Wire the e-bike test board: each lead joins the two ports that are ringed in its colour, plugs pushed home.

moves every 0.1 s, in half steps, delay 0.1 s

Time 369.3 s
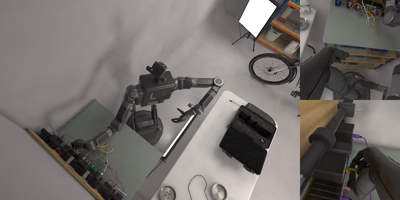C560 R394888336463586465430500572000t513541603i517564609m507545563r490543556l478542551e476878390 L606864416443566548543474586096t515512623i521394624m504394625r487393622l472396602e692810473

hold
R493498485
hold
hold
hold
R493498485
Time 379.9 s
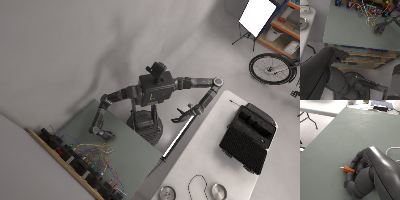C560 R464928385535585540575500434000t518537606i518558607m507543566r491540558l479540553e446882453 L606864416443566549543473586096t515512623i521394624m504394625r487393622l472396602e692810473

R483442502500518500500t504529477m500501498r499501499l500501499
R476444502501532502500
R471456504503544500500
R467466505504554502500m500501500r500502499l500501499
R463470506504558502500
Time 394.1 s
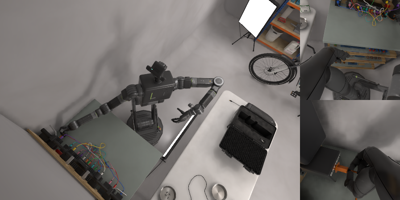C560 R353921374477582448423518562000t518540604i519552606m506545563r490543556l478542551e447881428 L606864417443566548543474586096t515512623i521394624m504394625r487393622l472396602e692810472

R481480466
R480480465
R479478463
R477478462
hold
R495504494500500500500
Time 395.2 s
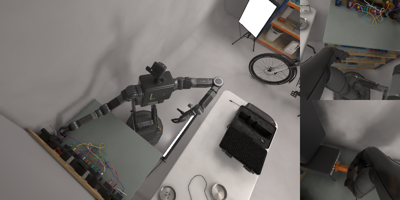C560 R353922374478583449424518562000t518540604i519552606m506545563r490543556l478542551e447881429 L606864416443566548543474587096t515512623i521394624m504394625r487393622l472396602e692810473

R497496490i502489495
R498496491t501504499i501495498m500500502r500499502l500499501
R498494494t500495502i499506500m500499507r500498506l501498505
R499492496t499490502i498512501m500497508r500496507l501497506
R502492499t500489503i498513501m500499508r500498507l501499507
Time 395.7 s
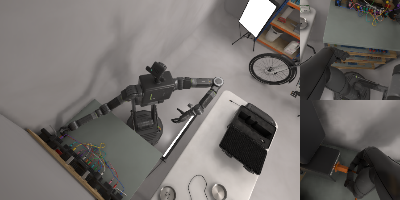C560 R353922374478583449424518562000t517538605i519555606m506544567r490541559l479540554e447881429 L606864416443566549543473586096t515512623i521394624m504394625r487393622l472396602e692810473

R504492502t500492501i498510501
R504494505t500497500i499503500m500502504r500501503
R503492503t500500499i500499500m500501504l500500501
Rm500501502
hold
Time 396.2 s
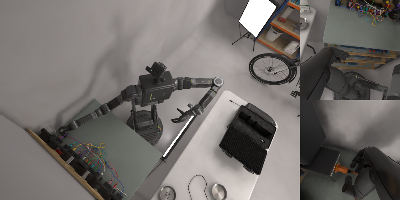C560 R353920374478583449424518562010t517529606i517565608m506544575r490540566l479539559e447881429 L606864416443566549543473586096t515512623i521394624m504394625r487393622l472396602e692810473

Rm500500499
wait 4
R503496500
hold
hold
hold
R504502502498498504500t500505500i500495500
R507506502497496505500
R506506500i500495500
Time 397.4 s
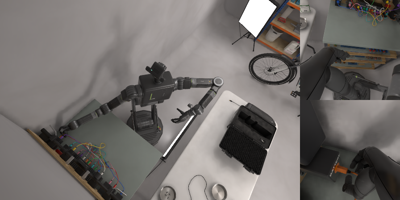C560 R353921375477582448423517561006t517531606i518562608m506544574r490540566l479539559e448882430 L606864416443566549543473586096t515512623i521394624m504394625r487393622l472396602e692810473

Ri500495500
Rt500501500i501495500
Rt500502500i501495500
Rt500503500i501495500
Rt500503500i500495499
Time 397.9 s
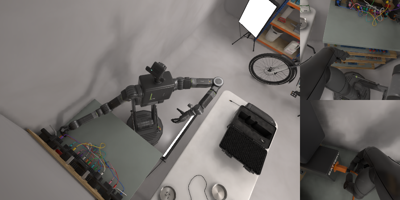C560 R353922374477582447422517560000t517535606i519555608m507544574r490540566l479539559e448883431 L606864416443566549543473586096t515512623i521394624m504394625r487393622l472396602e692810473

Rt500503500i500495499
R502492496t500503500i500495499
R499486493t500504500i501495499
R498486489t500502499i500499499
R495488485t501504497i501495496m500500499r500500499
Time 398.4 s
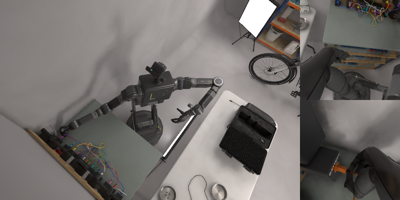C560 R353921374477582447422517560000t517537607i519552609m507544574r490540566l479539559e448883431 L606864416443566549543473586096t515512623i521394624m504394625r487393622l472396602e692810473

R493490482t501509495i502491494m500500497r500500497l500500498
R490488482t502511494i503488493l501500497
R487486479m500500497r500500497
R487486476m500500497r500500497l501501497
R486484475m500500497
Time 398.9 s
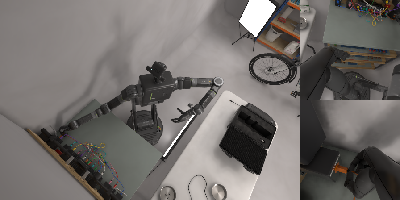C560 R353921374478582448423518561000t518539605i519552607m507544571r490540562l479539557e447881429 L606864417443566549543474586096t515512623i521394624m504394625r487393622l472396602e692810473

R485484473m500500497r500500497l500500498
R484484472m500500497r500500497l500500498
Rm500500497l500500498
R484482472m500500497r500501498l500501498
R482480470m500500497r500501498l500501498
hold
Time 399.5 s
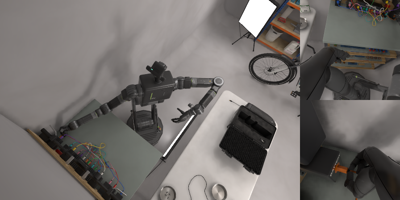C560 R353921374477582448423518561000t518539605i519552607m507544566r490540558l479540553e447881428 L606864417443566548543474586096t515512623i521394624m504394625r487393622l472396602e692810472

R484480469m500501498r499501499l500501499
hold
Rr499502499
hold
R485482473
R491486481
R495488488
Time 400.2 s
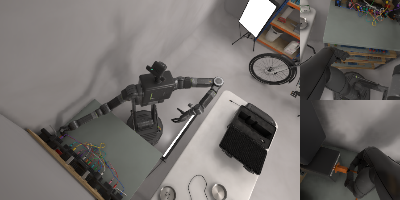C560 R353921374477582448423518561000t518539605i519552607m507545563r490543556l478542551e447881428 L606864417443566548543474586096t515512623i521394624m504394625r487393622l472396602e692810472

R498492494
R500494497
R502494499
R503496500
R504496502
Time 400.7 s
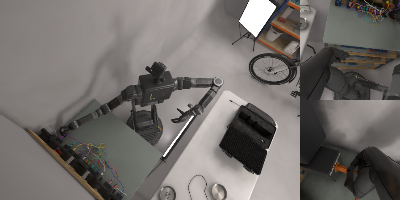C560 R353921374477582447422517560000t518539605i519552607m507545563r490543556l478542551e448883430 L606864416443566548543473587096t515512623i521394624m504394625r487393622l472396602e692810473

R507496502
Rt501509496i502490495
R504496502t501508496i502491495
Rt501509495i502490494
Rt501510494i502489493
hold
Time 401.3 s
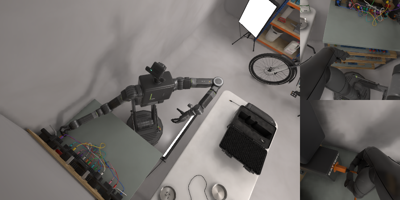C560 R353921375477582447422517560000t517539606i519552608m507545563r490543556l478542551e449883431 L606864416443566549543473586096t515512623i521394624m504394625r487393622l472396602e692810473

R503498500t501506496i501494495m500499502r500499502l500500501
Rt500497499i499505499m500499506r500499504l501498505
Rt500492501i498512500m500498508r501497507
R504496502t500490501i498513500m499499506r500498507l501498506
R504496502r500499505
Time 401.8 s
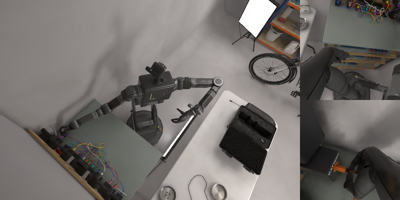C560 R353921375477582447422517560002t518534606i518559607m507543569r490540562l479540556e449883431 L606864416443566549543473586096t515512623i521394624m504394625r487393622l472396602e692810473

R504498502t500497500i500503500m500501504
R505498503m500500502r500500502l500500502
R505498503m500500502r500500501l500500501
Rm500500501
R504496502
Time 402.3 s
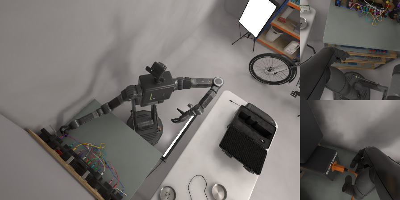C560 R354921376477582447422517560010t518529606i518565607m506543573r490540566l479539560e449884432 L606864416443566549543473586096t515512623i521394624m504394625r487393622l472396602e692810473

R505490506
R508486509
R508480512
R509474513
R510470515
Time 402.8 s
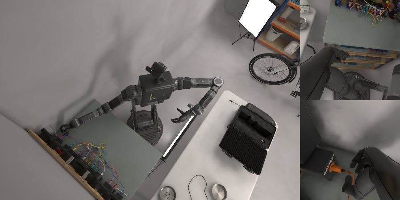C560 R355918378477582447422517560010t518529606i518565607m506543574r490540566l479539560e450885434 L606864416443566549543473586096t515512623i521394624m504394625r487393622l472396602e692810473

R510472515
R506482510
hold
hold
hold
hold
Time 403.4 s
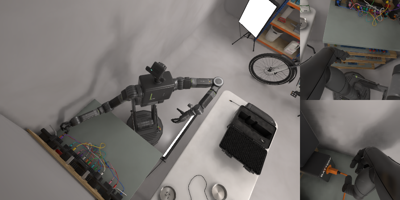C560 R356914381477582447422517560010t518529606i518565607m506543574r490540566l479539560e450886436 L606864416443566549543473586096t515512623i521394624m504394625r487393622l472396602e692810473

R512482508t499497500i499503500
R524466519t499491500i499508500e507508526
R541450526t499490501i499510500
R553440528t499493500i499507500
R566434527
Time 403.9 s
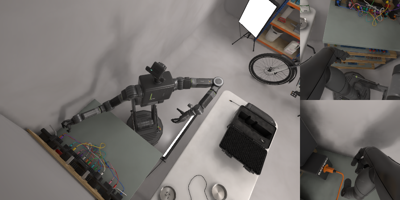C560 R362907384477582447422517560023t517520607i517573608m506543574r490540566l479539560e452887440 L606864416443566549543473586096t515512623i521394624m504394625r487393622l472396602e692810473

R575432525t500499500
R582434522e521516524
R585436519e520514523
R588442516e520514517
R588450513e520512511
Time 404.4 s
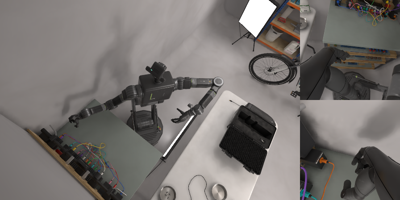C560 R381891391476581447422517560025t516519607i516575608m506543574r490540566l479539560e458892447 L606864416443566549543473586096t515512623i521394624m504394625r487393622l472396602e692810473

R586464510e522514510
R577476507e522514510
R562498504
R549514502
R528522499
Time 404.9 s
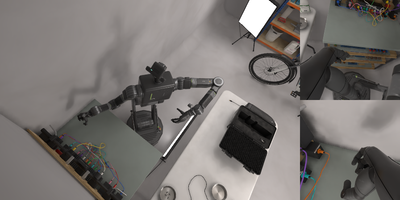C560 R400885394477582447422517560025t516519607i516575608m506543574r490540566l479539560e464896450 L606864416443566549543473586096t515512623i521394624m504394625r487393622l472396602e692810473

R511520498
R503512497
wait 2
R502500499
hold
R509498492
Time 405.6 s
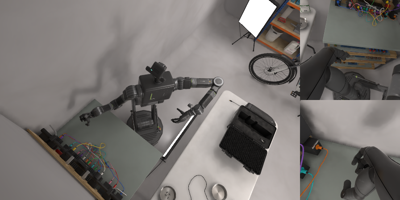C560 R402889394477582447422517560025t516519607i516575608m506543574r490540566l479539560e468898452 L606864416443566549543473586096t515512623i521394624m504394625r487393622l472396602e692810473

R524498479503500500500
R541498462506500500500
R556496449507498499500e494498471
R565498438510498499500e498500454
R572500433513498500500e548518406
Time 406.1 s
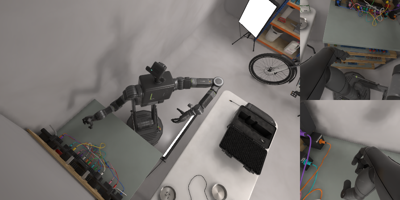C560 R411889386477584450422515560025t516519607i516575608m506543574r490540566l479539560e468898448 L606864416443566549543473586096t515512623i521394624m504394625r487393622l472396602e692810473

R575502425516498497500e595524365
R579502421516498497500e609512363
R577502420517498498500e595496389
R574504420517500498500e580488409
R568506420517500498500e577480418
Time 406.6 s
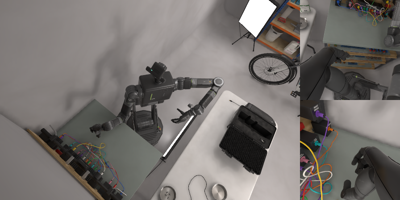C560 R431890368479590462421508561025t516519607i516575608m506543574r490540566l479539560e487901420 L606864416443566549543473586096t515512623i521394624m504394625r487393622l472396602e692810473

R565508422514500498500e584474422
R561508426511500498500e568474438
R555508432510500499500e549474452
R544508441510500499500e544474459
R533506453e542476466
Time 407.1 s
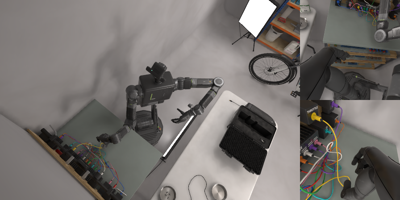C560 R447892349480594473421501562025t516519607i516575608m506543574r490540566l479539560e505895403 L606864416443566549543473586096t515512623i521394624m504394625r487393622l472396602e692810473

R527504464503498497500
R520502475
R511502485502500499500
R503502495
hold
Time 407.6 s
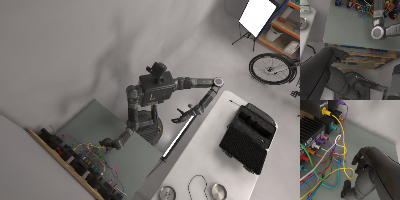C560 R452893342481595476421500561025t516519607i516575608m506543574r490540566l479539560e511891397 L606864416443566549543473586096t515512623i521394624m504394625r487393622l472396602e692810473

hold
R498498501
hold
R496500501
hold
R496500501
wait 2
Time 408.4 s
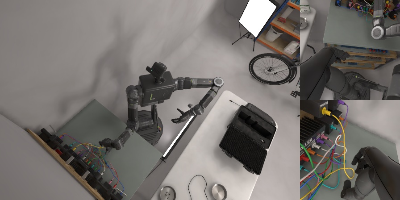C560 R452893342481595476421500561025t516519607i516575608m506543574r490540566l479539560e511891397 L606864416443566549543473586096t515512623i521394624m504394625r487393622l472396602e692810473

hold
hold
hold
hold
hold
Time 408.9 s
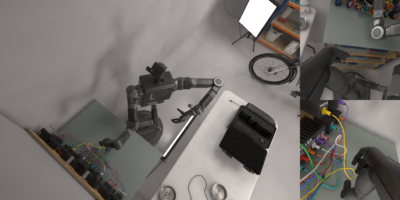C560 R452893342481595476421500561025t516519607i516575608m506543574r490540566l479539560e511891397 L606864416443566549543473586096t515512623i521394624m504394625r487393622l472396602e692810473

hold
hold
hold
hold
hold
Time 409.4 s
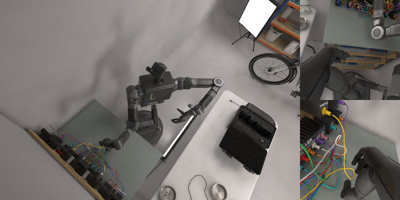C560 R452893342481595476421500561025t516519607i516575608m506543574r490540566l479539560e511891397 L606864416443566549543473586096t515512623i521394624m504394625r487393622l472396602e692810473

done
